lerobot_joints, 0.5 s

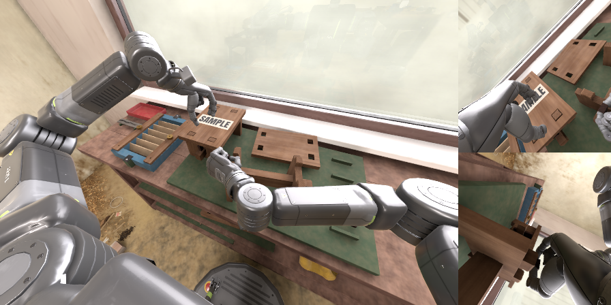R joints 83 4 -97 118 0 -65 3, 409 199 158, 94 19 -28, -21 98 -2, 7, tips 17 31 107, 18 61 109, 6 46 62, -10 43 56, -22 42 51. L joints 91 72 -60 115 83 -81 30, 468 307 241, -1 -3 -100, -97 23 1, 52, tips 15 -13 124, 23 -80 126, 6 -80 125, -10 -40 66, -22 -39 59. Torso joints 221. Base. Camera 123 39 527, 60 32 -73, 43 -90 -5
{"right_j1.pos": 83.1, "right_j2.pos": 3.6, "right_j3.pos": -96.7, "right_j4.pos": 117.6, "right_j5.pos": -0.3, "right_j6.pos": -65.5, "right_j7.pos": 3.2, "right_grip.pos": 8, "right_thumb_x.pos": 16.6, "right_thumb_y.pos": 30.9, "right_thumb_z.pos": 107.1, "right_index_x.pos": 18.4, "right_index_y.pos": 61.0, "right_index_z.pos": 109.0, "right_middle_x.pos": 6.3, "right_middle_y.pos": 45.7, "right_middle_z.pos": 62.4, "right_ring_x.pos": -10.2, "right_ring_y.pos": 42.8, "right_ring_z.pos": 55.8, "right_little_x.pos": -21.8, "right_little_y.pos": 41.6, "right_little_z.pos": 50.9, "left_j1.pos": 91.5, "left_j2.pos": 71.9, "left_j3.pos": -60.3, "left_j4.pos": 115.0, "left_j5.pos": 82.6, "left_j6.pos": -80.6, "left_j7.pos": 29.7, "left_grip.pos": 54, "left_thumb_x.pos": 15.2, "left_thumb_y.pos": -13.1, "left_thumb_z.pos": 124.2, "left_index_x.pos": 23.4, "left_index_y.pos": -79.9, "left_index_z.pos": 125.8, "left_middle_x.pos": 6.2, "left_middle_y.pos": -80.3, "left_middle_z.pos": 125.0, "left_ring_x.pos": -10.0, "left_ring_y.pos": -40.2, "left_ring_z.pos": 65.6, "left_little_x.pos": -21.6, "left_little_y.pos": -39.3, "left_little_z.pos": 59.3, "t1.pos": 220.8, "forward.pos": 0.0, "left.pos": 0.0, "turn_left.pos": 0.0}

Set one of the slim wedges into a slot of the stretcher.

{"right_j1.pos": 83.0, "right_j2.pos": 3.7, "right_j3.pos": -96.8, "right_j4.pos": 117.4, "right_j5.pos": -0.3, "right_j6.pos": -65.1, "right_j7.pos": 3.2, "right_grip.pos": 12, "right_thumb_x.pos": 16.8, "right_thumb_y.pos": 27.5, "right_thumb_z.pos": 107.3, "right_index_x.pos": 17.7, "right_index_y.pos": 63.2, "right_index_z.pos": 109.2, "right_middle_x.pos": 6.3, "right_middle_y.pos": 45.7, "right_middle_z.pos": 62.5, "right_ring_x.pos": -10.4, "right_ring_y.pos": 42.8, "right_ring_z.pos": 55.3, "right_little_x.pos": -21.3, "right_little_y.pos": 41.6, "right_little_z.pos": 51.2, "left_j1.pos": 91.5, "left_j2.pos": 71.9, "left_j3.pos": -60.3, "left_j4.pos": 115.0, "left_j5.pos": 82.6, "left_j6.pos": -80.6, "left_j7.pos": 29.7, "left_grip.pos": 55, "left_thumb_x.pos": 14.9, "left_thumb_y.pos": -12.5, "left_thumb_z.pos": 124.0, "left_index_x.pos": 23.4, "left_index_y.pos": -79.3, "left_index_z.pos": 125.4, "left_middle_x.pos": 5.6, "left_middle_y.pos": -79.7, "left_middle_z.pos": 125.0, "left_ring_x.pos": -10.1, "left_ring_y.pos": -40.2, "left_ring_z.pos": 65.3, "left_little_x.pos": -21.0, "left_little_y.pos": -39.2, "left_little_z.pos": 59.0, "t1.pos": 220.7, "forward.pos": 0.2, "left.pos": 0.0, "turn_left.pos": 0.0}
